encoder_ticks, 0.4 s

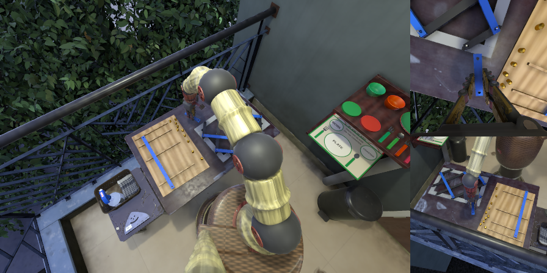R joints -29 50 28 62 1 39 -35, 637 347 712, -1 1 -100, -89 45 1, 20. Torso joints 213. Base. Camera 41 203 1682, 42 4 -91, 10 -99 0
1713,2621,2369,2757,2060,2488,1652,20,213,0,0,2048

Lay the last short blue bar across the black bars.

1805,2633,2360,2743,2050,2501,1484,13,213,0,0,2048
